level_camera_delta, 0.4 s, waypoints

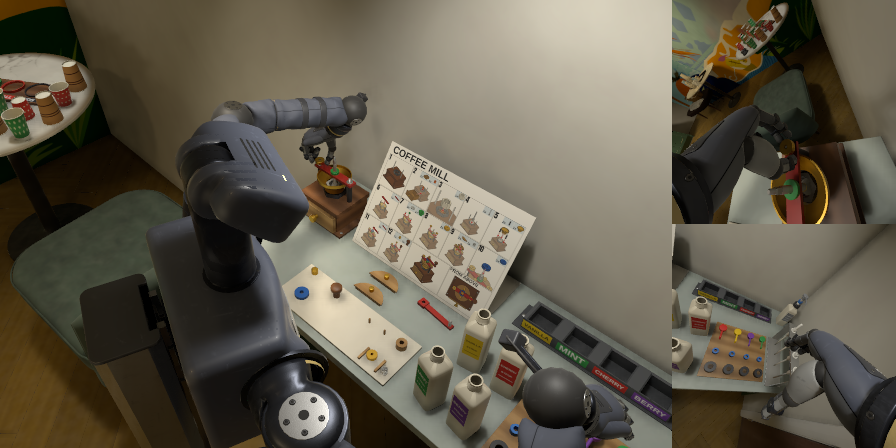R 336 799 385, 0 100 0, 91 0 41, 96, tips 15 -12 123, 21 106 124, 4 106 125, -13 107 122, -28 104 102. L -56 972 1264, 0 100 0, 90 0 -43, 28, tips 15 -26 124, 24 -68 126, 6 -69 125, -10 -40 66, -21 -39 60. Base. Camera 1939, -1 70 72, 100 1 0

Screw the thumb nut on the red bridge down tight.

R500501500 L500500500500505500492t500496500i500505500m500504500r500500499l501500499 B500500500
